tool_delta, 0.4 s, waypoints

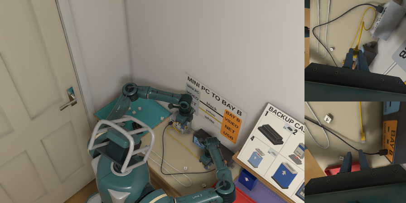R 261 1615 964, -1 100 -2, 72 2 70, 20. L 138 1506 1158, 0 100 0, 62 0 79, 13. Base. Camera 2500, -2 75 67, 100 3 0

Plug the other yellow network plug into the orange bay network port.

R511527507499501507500 L499500500500500500487 B500500500
